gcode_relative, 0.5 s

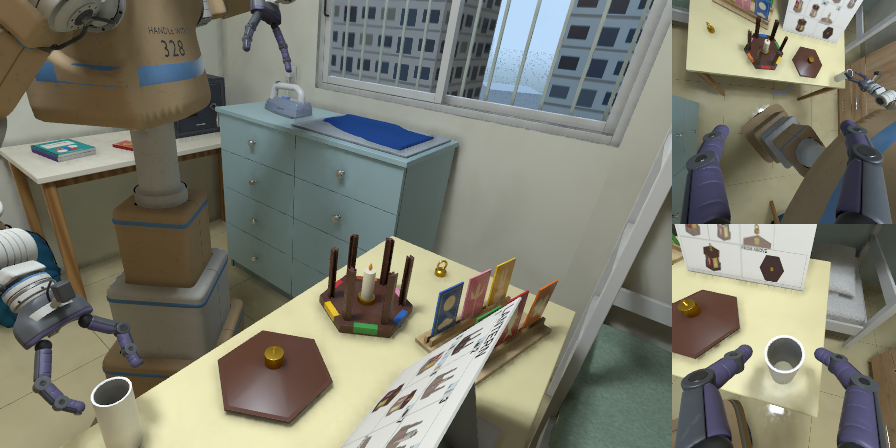R 138 -535 126, 70 -33 -64, -43 -90 0, 73, tips 0 -45 146, 0 44 147. L 263 100 521, 14 -47 -87, -55 -77 33, 126, tips 0 75 146, 0 -74 147. Base. Camera 437 -918 597, 2 89 -45, 100 2 7

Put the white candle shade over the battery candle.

T1 G91 G1 X4.8 Y-2.8 Z-19.9 A0.0 B0.0 C0.0 S75.5
T2 G91 G1 X0.4 Y-0.3 Z-0.1
